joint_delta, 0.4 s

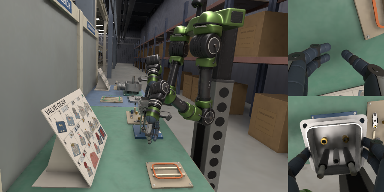R joints -49 14 131 22 -110 151, 335 116 201, 10 -2 -99, 0 -100 2, 89, tips 0 -54 145, 12 53 147, -12 52 147. L joints 22 -13 136 -23 -90 -149, 359 381 79, 0 0 -100, 50 87 0, 20, tips 0 19 145, 12 -18 146, -12 -18 147. Torso joints 598. Base. Camera 517 1180 437, -14 -97 -19, -99 13 6

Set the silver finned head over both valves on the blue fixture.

R501490498500511496485t500540494i500469497m500469497 L501499500501501500499t500500500i500500500m500500500 B500500500
